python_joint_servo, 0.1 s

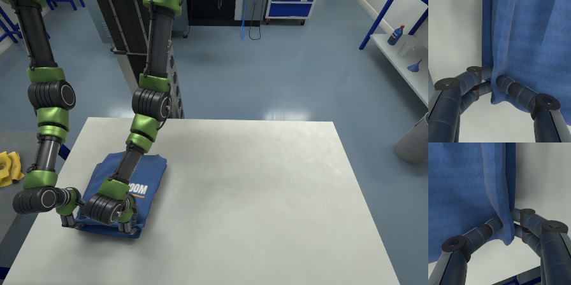R joints -13 29 51 6 -104 13, 602 -103 867, 25 0 -97, 97 0 25, 3, tips 0 -3 144, 12 16 147, -12 17 146. L joints -13 29 50 5 -104 13, 603 102 867, 25 0 -97, -97 0 -25, 1, tips 0 4 142, 12 -13 147, -12 -15 145. Torso joints 768. Base. Camera 766 426 1677, -58 -6 -81, -11 99 0
right.servo_j([-0.219, 0.504, 0.888, 0.097, -1.821, 0.226])
right.gripper.move(0.003)
right.move_thumb(0.000, -0.003, 0.144)
right.move_index(0.012, 0.016, 0.147)
right.move_middle(-0.012, 0.017, 0.146)
left.servo_j([-0.220, 0.512, 0.875, 0.094, -1.822, 0.219])
left.gripper.move(0.001)
left.move_thumb(0.000, 0.004, 0.142)
left.move_index(0.012, -0.013, 0.147)
left.move_middle(-0.012, -0.015, 0.145)
torso.move(0.768)
base.move(0.000, 0.000, 0.000)

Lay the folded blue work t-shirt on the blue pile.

right.servo_j([-0.211, 0.599, 0.697, 0.105, -1.772, 0.210])
right.gripper.move(0.000)
right.move_thumb(0.000, 0.012, 0.135)
right.move_index(0.012, -0.001, 0.140)
right.move_middle(-0.012, 0.005, 0.141)
left.servo_j([-0.213, 0.603, 0.689, 0.099, -1.773, 0.205])
left.gripper.move(0.000)
left.move_thumb(0.000, -0.008, 0.136)
left.move_index(0.012, 0.003, 0.140)
left.move_middle(-0.012, -0.004, 0.141)
